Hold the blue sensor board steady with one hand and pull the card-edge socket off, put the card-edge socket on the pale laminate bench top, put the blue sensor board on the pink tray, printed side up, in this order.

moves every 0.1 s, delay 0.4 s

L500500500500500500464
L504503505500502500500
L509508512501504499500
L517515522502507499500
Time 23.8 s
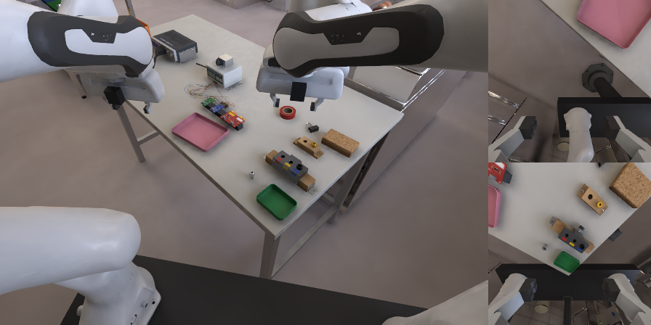C549 R532603390500600500598500482080e588528286 L424610396500600500598500482080e419530279

L523520531504510498500
L528524538505512497500
L531527542505513497500
L534529544506514497500
L534530544506514497500
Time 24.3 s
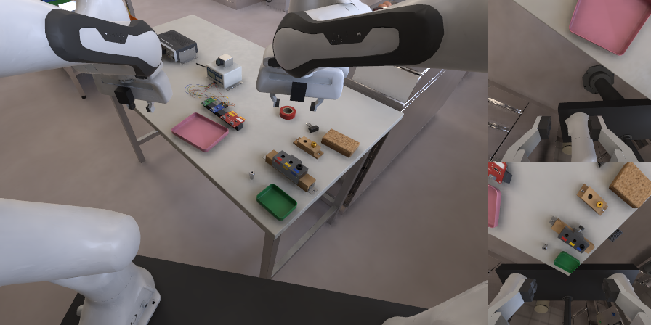C549 R532603390500600500598500482080e588528286 L430615405502600503596499472044e419527290

L534529544506514497500
L534528545506514497500
L533527543506514497500
L530525540506513497500
L526522534505511497500
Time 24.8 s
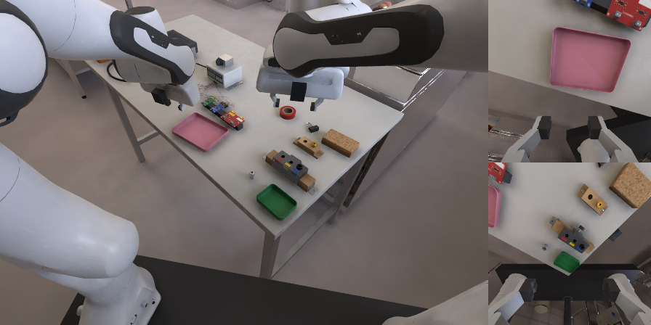C549 R532603390500600500598500482080e588528286 L448631428508599510585498448044e424528319

L522518528504509498500
L516513521504506498500
L511509515503504498500
L506505509502503499500
hold
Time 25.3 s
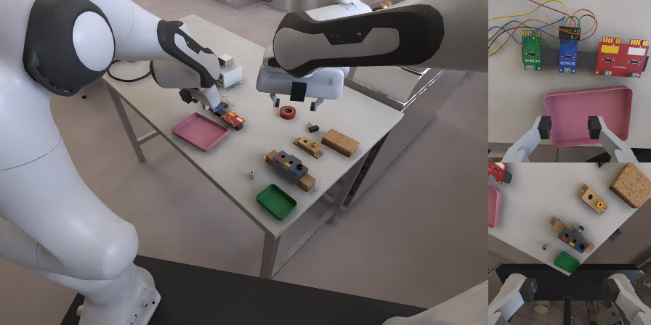C549 R532604390500600500598500482080e588528286 L464644448515598514571499430044e430537342

hold
hold
L500501501
L502505502
L503510503
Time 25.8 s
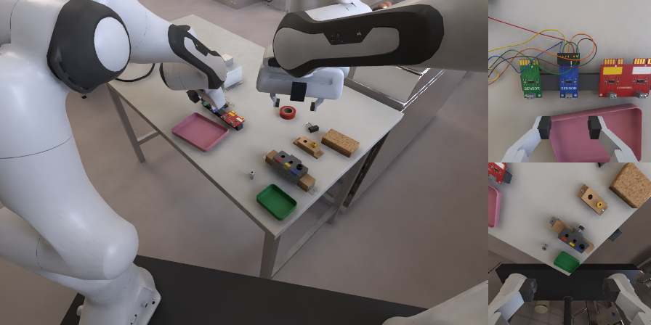C549 R532603390500600500598500482080e588528286 L467646452518597516568500426044e431540346

L504515503
L504515504
L503515504
L502513503
L502510501
L502506501
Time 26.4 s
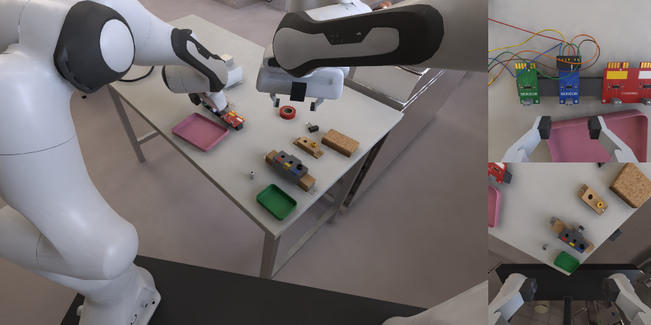C549 R532603390500600500598500482080e588528286 L468651454518597516568500426044e432542350

hold
hold
L499500500500500500460
L500500500500500500460
L500500500500500500460
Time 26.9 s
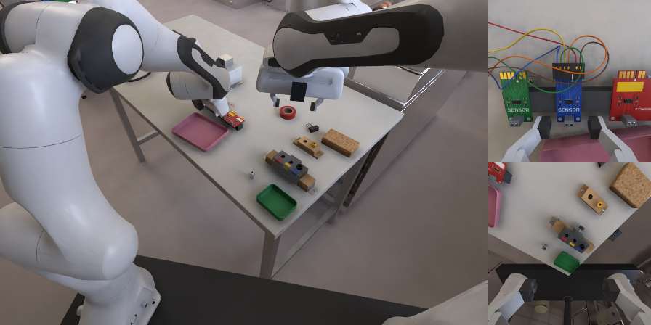C549 R532603390500600500598500482080e588528286 L469656455518597516568500426044e433545353

hold
L500500500500500500472
hold
hold
hold
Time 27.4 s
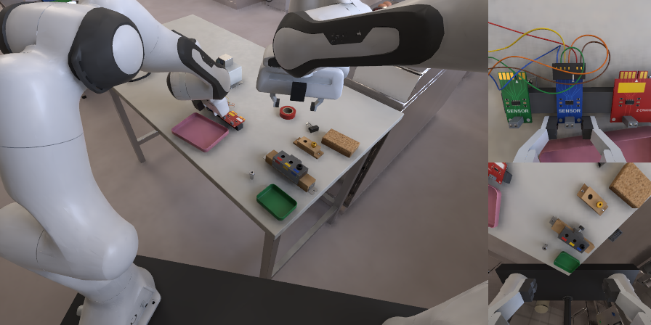C549 R532603390500600500598500482080e588528286 L469657455518597516568500426027e433545353

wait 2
R498501506501496501468 L500492500
R495503513503491502500 L501482501
R492506520505486502500 L504471505500502500500
R489506526507483503500 L509466510500505500500
R487507531508480504500 L515464517500509500500
R486508534509477505500 L519467519501513500500
R485509536509476505500 L517477514501517500500
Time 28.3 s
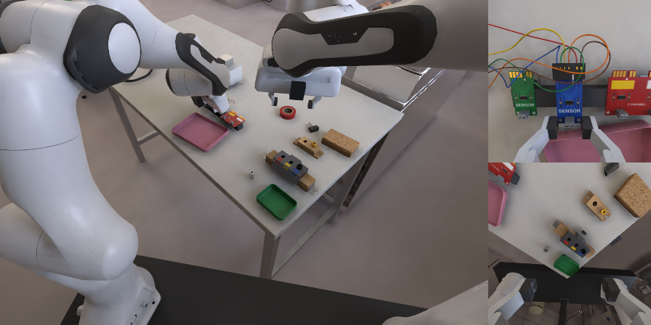C549 R530605395498600504600503495072e587529290 L470650456518597516567500426027e432543350

R485509536509476505500 L513487506501521499500
R485508535509476506500 L509496500501523499500
R485508535510476506500 L506500496501522499500
R485508535510476505500 L505502494501522499500
R485509536509477505500 L504502494501522500500
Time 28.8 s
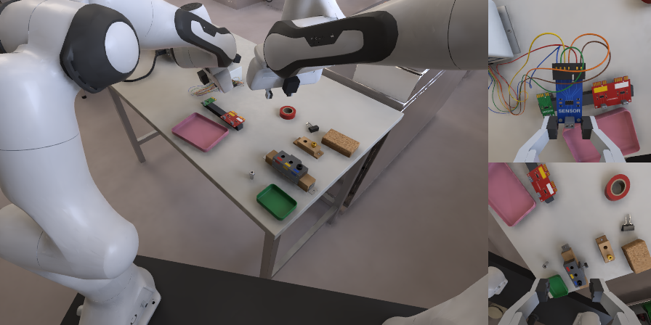C549 R522609414485598515592508538048e583534302 L478635463522597511543501410027e432543352

R485509536509477506500 L505503495501522500500
R485508535510476506500 L505502495501521499500
R485507534509476506500 L503502496501518499500
R485508534509477506500 L502501496501514500500
R484512532508480505500 L502501497500510500500
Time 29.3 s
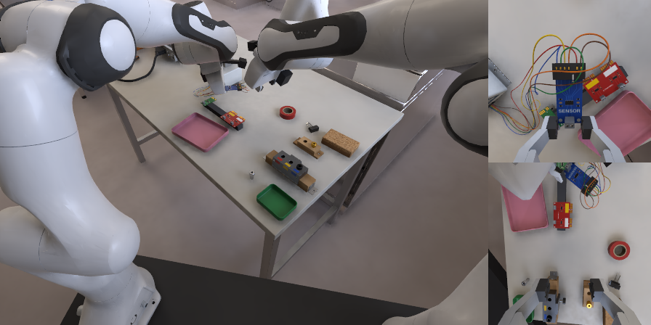C549 R514614433468593520564506576048e581543317 L481636460525597503501503400027e430544353

R483517527507483504500 L501500498500506500500
R482522518504490503500 L500500500500503500500
R485523510502497502500
R487519505
R491514503
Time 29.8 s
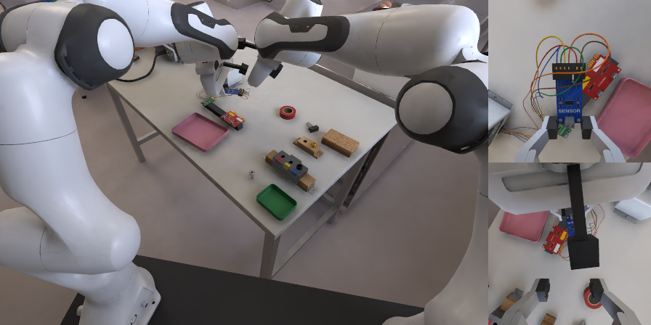C549 R505621451452586516526496597048e580561334 L482636458526597498476504403027e429545354

R496507501
hold
hold
hold
R496506502500499502500
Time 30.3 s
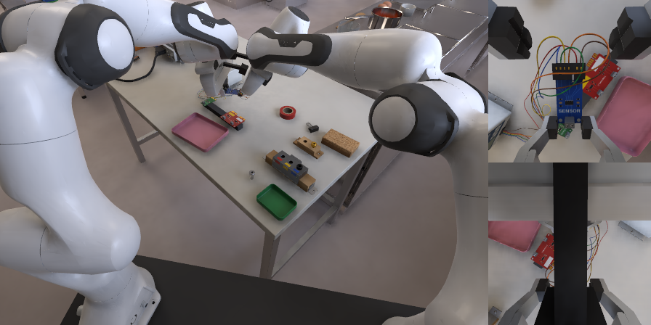C549 R500629453451586516525496597048e576569339 L483636458526597498475504403027e429545354

R492511504501498503500
R490516504
R490513503501500502500
R492511502
R496508502
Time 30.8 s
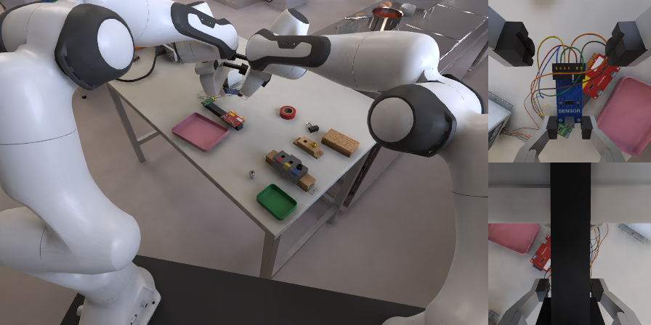C549 R498631454449585516524496597048e576571340 L483636458526597498475505403027e429545354

hold
R499500500
R500500500500500500460
R500501500500500500460
R500500500500500500460
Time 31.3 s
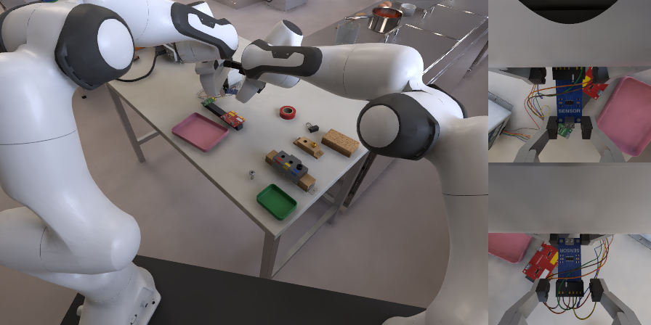C549 R495636455448584517524495597048e574575341 L483636458526597498475504403027e429545354

R500500500
hold
hold
R500500500500500500467
hold
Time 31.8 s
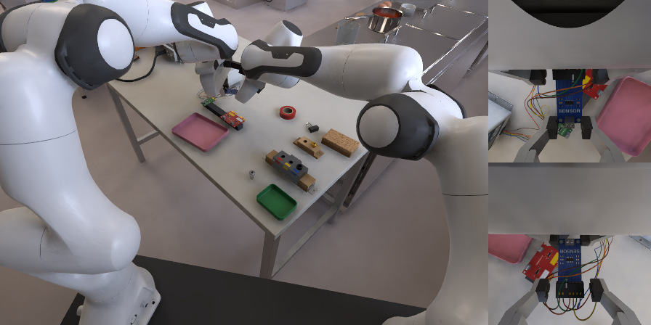C549 R495636455448584517524495597048e574575341 L483636458526597498475505403027e429545354

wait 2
R502500499
R503500499
R505500499
R507500499
R509500499 L498500501
R510500499
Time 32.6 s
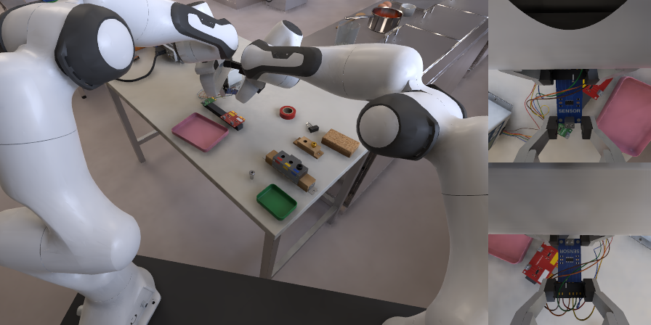C549 R495636455448583517524495597032e574575341 L483636458526597498475505403027e429545354

R512500499
R514500498
R514500497
R511500496
R509500498
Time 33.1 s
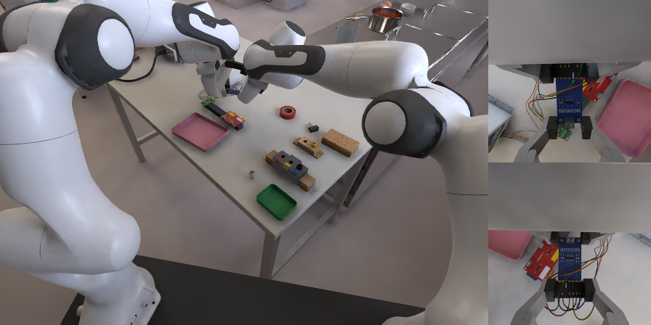C549 R499636454448583517524495597032e577572341 L483636458526597498475504403027e430545354

R506499499
R504500500
hold
hold
hold
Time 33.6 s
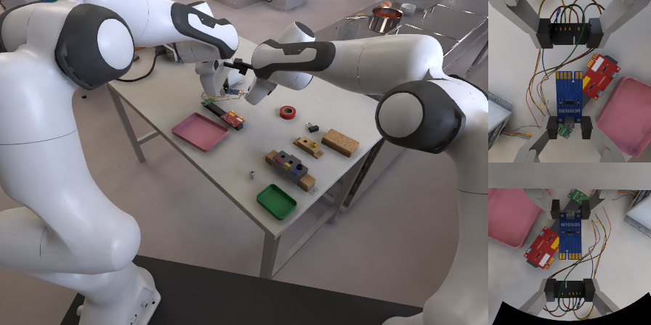C549 R504636453448583517524495597032e580568339 L483636458526597498475505403027e429545354

hold
hold
hold
hold
hold
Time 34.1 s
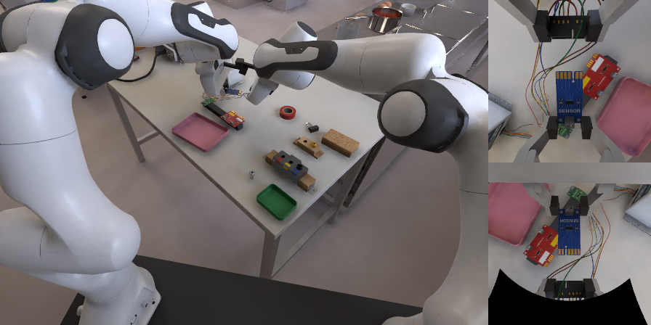C549 R505636453448584517524495597032e580568339 L483636458526597498475505403027e429545354

R506507498498502497500
R512515496496504494500
R515522495495506492500
R515525496495506491500
R511526496496505493500
R508525498498504495500
R504522499499502497500
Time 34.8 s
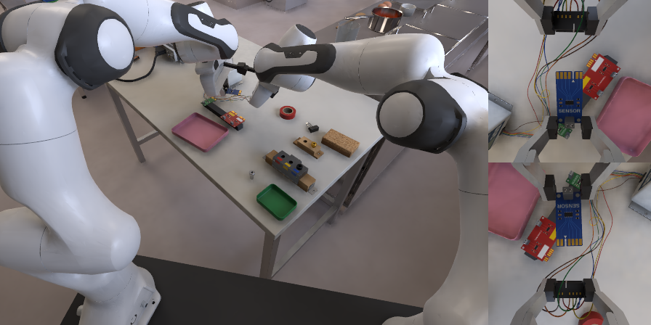C549 R509642451455588515529498596032e580568339 L483636458526597498475504403027e429545354

R501520499499501498500
R500517500499501498500
R500514501
R500512500500501499500
R500509500500501499512
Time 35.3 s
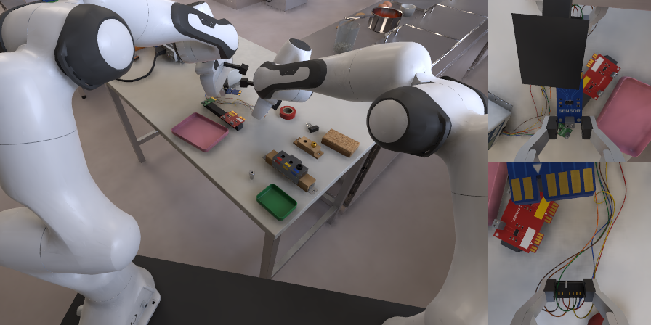C549 R513655450463592514535500594032e577571340 L483636458526597498475505403027e429545354

hold
R500502499
hold
hold
hold
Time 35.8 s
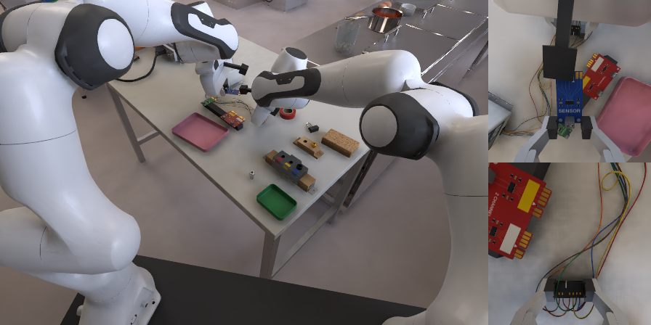C549 R512660450465593514536500593038e576574341 L483636458526597498475505403027e429545354

R503492499 L493502493
R507482497 L484504486499500501500
R511468495 L475506478499500502500
R513462491 L470508473499500503500
R515460485 L463510467499500503500
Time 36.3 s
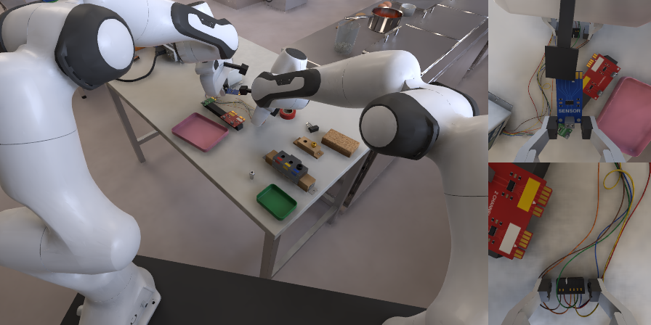C549 R513659450466593513536500593044e576573341 L482637457526597498475504403027e429545353

R513462480 L461510465499500504500
R511469479 L463511466498500504500
R509475482 L468512471498500503500
R507483487 L475516479499500503500
R504488491 L484519486
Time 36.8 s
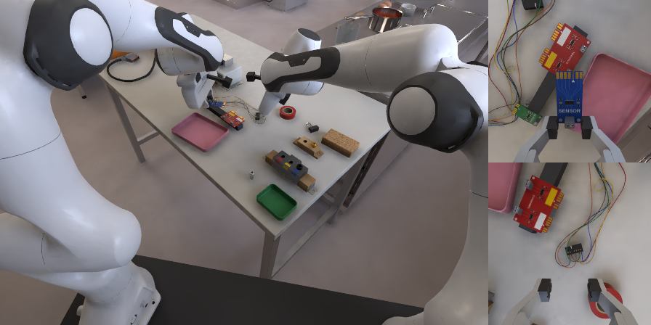C549 R520640444465593514536499593044e582557332 L464641442521598497475502403027e425536342

R502495495 L493518493
L497515498
L500508500
hold
hold
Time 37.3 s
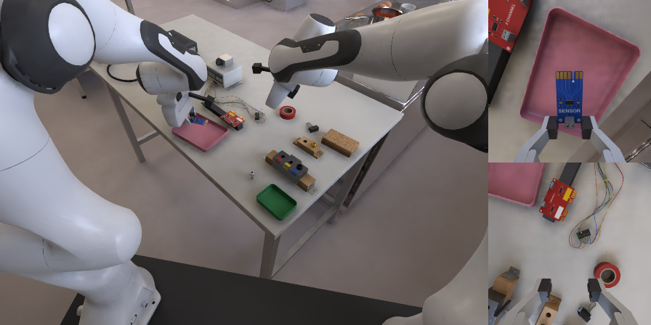C549 R523631437465593514536499593044e585549325 L453650431518598496475500403027e424534337

hold
L500506500
L500512500
L500515500
L500513500
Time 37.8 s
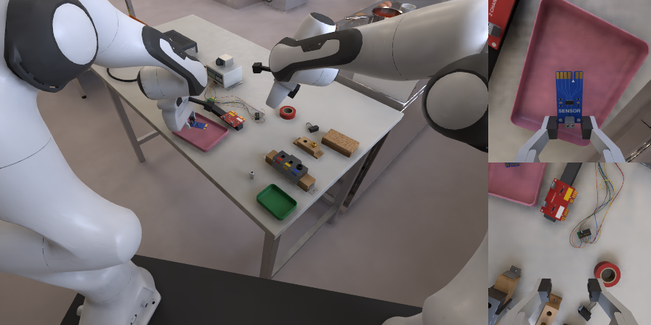C549 R523631437465593514536500593044e585549325 L453652431518598496475500403027e424534338

L500510500
L500508500
hold
hold
L500500500
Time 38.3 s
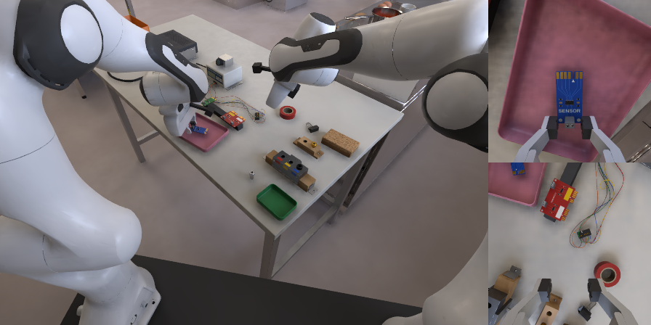C549 R523631437465593514536500593044e585549325 L453659431518598496475500403027e423537342

hold
L500500500500500500513
hold
hold
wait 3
L500499500
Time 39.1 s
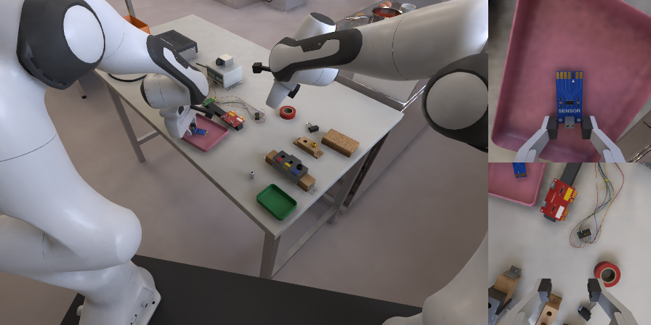C549 R523631437465593514536500593044e585549325 L453659431518598496475500403027e423537343

L500493500
L500484500
L500474500
L500467501
L500463501
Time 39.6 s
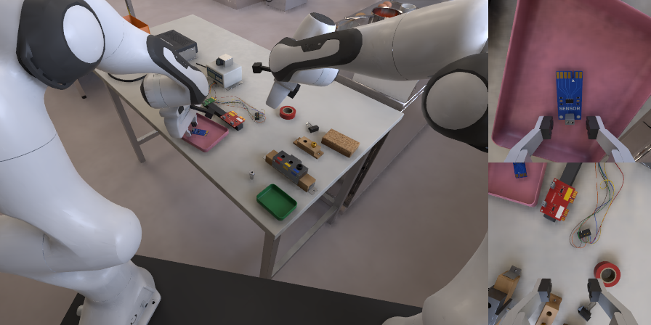C549 R523631437465593514536500593044e585549325 L453658431518598496475500403040e423537342

L500464500
L500469499
L500475500
L500482501
L500488500
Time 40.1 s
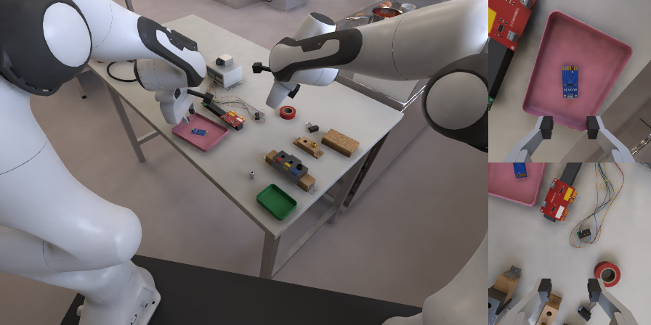C549 R523631437465593514536500593044e585549326 L453641431518598496475501403040e424532332

L500494500
hold
hold
hold
hold
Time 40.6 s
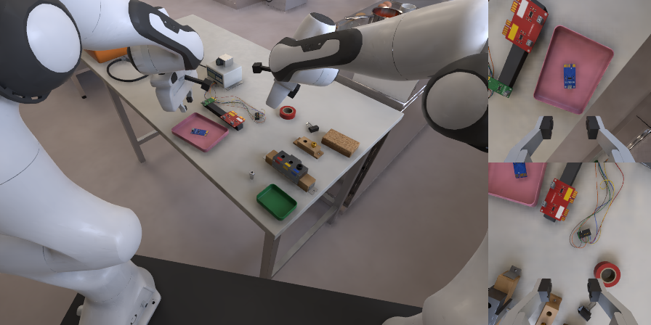C549 R523631437465593514536500593044e585549326 L453632431518598496475500403040e424530327

hold
hold
hold
hold
hold
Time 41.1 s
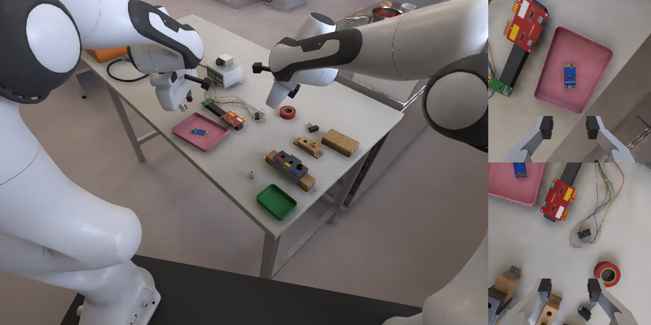C549 R523631437465593514536500593044e585549325 L453632431518598496475500403040e424530327

hold
hold
hold
hold
hold
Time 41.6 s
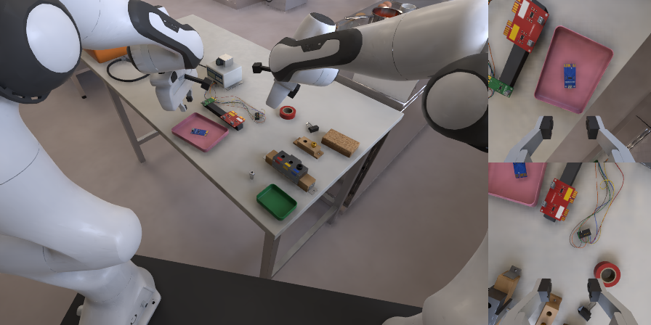C549 R523631437465593514536500593044e585549325 L453632431518598496475500403040e424530327

done
